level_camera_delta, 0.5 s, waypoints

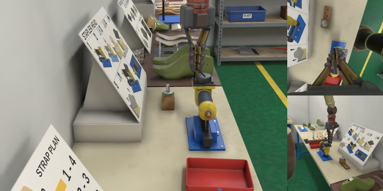R 145 365 1091, -2 100 0, 98 1 18, 3. Base. Camera 1355, -1 39 92, 100 3 0

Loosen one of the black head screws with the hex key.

R504498504502363500497 B500500500
